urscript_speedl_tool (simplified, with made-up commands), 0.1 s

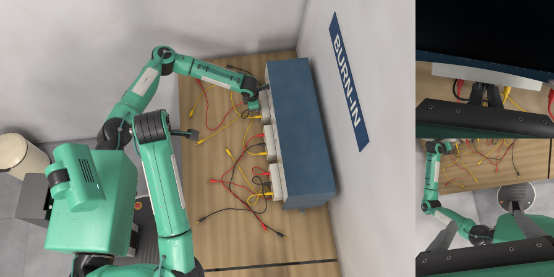R -192 962 404, -2 97 26, 6 26 -96, 110. L 115 1570 809, 23 97 1, 7 -1 -100, 11. Base. Camera 1611, -7 92 39, 100 8 0

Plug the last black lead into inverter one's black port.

right: speedl(in_tool([-0.006, 0.001, -0.002, 0.00, 0.00, 0.00]), a=5)
right: rq_move(0)
left: speedl(in_tool([-0.004, 0.001, -0.006, 0.00, 0.00, 0.00]), a=5)
left: rq_move(255)
set_base([0.000, 0.000, 0.00])
